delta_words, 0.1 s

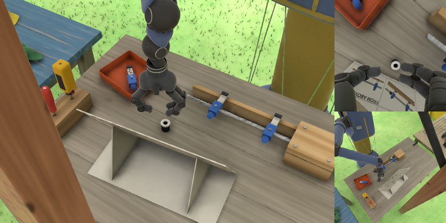R -64 960 820, -2 100 -3, 100 2 -5, 42, tips 0 -33 158, 15 32 160, -15 31 160. Camera 1043, -3 76 65, 100 4 0

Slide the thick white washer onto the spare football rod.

R right 15 down 14 near 9 tipaway 2 ccw 2 tipright 1 close 1t500500500i500500500m500500500
